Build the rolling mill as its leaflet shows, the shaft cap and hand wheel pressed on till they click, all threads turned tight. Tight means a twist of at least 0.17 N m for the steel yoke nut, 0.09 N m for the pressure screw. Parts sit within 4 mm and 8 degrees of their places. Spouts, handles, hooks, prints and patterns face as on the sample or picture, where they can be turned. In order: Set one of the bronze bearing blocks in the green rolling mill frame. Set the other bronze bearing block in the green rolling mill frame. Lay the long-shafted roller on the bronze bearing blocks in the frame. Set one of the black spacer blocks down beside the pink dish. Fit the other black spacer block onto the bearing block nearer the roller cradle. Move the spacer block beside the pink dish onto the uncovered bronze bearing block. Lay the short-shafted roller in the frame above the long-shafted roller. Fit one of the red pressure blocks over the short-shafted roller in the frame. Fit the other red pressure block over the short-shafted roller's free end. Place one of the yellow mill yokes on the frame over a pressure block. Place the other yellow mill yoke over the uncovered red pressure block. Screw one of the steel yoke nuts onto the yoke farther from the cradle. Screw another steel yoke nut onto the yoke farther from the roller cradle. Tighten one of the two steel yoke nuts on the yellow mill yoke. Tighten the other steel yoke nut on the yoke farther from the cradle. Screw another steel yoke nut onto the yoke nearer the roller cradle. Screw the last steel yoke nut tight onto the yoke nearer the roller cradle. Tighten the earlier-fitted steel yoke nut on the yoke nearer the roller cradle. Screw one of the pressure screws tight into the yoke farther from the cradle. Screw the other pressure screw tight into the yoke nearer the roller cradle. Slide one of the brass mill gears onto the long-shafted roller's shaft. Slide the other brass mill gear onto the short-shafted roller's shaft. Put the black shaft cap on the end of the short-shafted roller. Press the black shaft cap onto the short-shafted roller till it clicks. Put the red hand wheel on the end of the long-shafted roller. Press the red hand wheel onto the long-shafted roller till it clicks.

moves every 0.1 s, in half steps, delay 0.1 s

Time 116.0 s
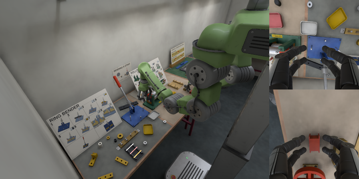C535 R626701517500600500427500568043t519471646i518530646m482529646r482470646e633629441 L508662451500600500434500425039t518527646i518473646m482473646r482527646e547624389

hold
R501498499
hold
hold
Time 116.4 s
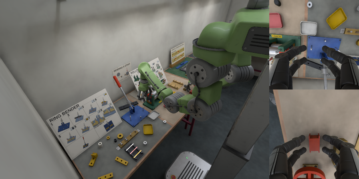C535 R626702517500600500427500568043t519471646i518530646m482529646r482470646e633629441 L508662451500600500434499425039t518527646i518473646m482473646r482527646e547622389

hold
L498498496
hold
hold
hold
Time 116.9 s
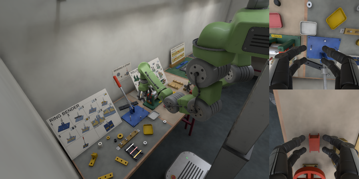C535 R626702517500600500427500568043t519471646i518530646m482529646r482470646e633629441 L508662451500600500434500425039t518527646i518473646m482473646r482527646e547622389

Rt500505500i500495500m500495500r500505500
Rt500511500i500489500m500489500r500510500
Rt500511500i500488500m500488500r500511500
Rt500510500i500490500m500490500r500511500
Rt500504499i500493498m500493498r500507498
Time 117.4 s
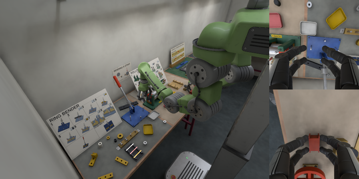C535 R626702517500600500427500568025t519480647i518521647m482520647r482479646e633629441 L508662451500600500434500425039t518527646i518473646m482473646r482527646e547622389

Rt500512495i500482492m500482492r500517493
Rt500520490i500470485m500471485r500528486
Rt500521490i500470485m500471485r500529486
R500488497i500471486 L497502489
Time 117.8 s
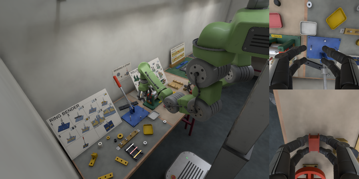C535 R626702517500600499427501568021t519482646i518519646m482518646r482481646e633629441 L508662451500600500434500425039t518527646i518473646m482473646r482527646e547622389

R497470497m500472486 L489506474500498500500
R486450495500494500500 L478510450500496500500
R468434490500484500500 L469516425500494500500
R453430486500474500500 L461520409500492500500
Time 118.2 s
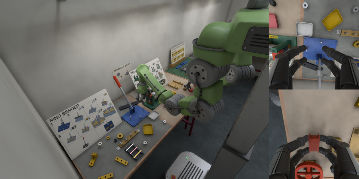C535 R624695517500600499425501566021t519482646i518519646m482518646r482481646e633628441 L505664444500600500436500424039t518527646i518473646m482473646r482527646e548623385

R440436485500470500500 L457524403500492500500
R436446484500468500500 L458524401500492500500
R433454484500466500500 L460524402500494500500
R433460484499466501500 L458524404499494501500
